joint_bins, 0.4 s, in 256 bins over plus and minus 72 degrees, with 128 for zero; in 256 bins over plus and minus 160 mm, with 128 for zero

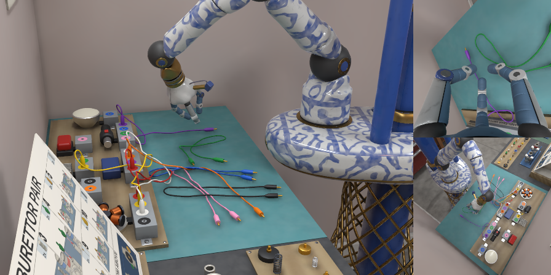R joints -36 42 -37 103 0 63 -44, 444 -35 917, -32 -42 -85, 59 61 -52, 24, tips 0 -20 146, 18 10 147, -17 10 147. Torso joints 538. Base. Camera 351 1390 1476, 4 -91 -41, -100 -4 1

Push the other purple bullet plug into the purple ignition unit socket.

139 146 129 123 124 126 120 43 128 128 128 128 128 128 128 128 128 127 128 128 128
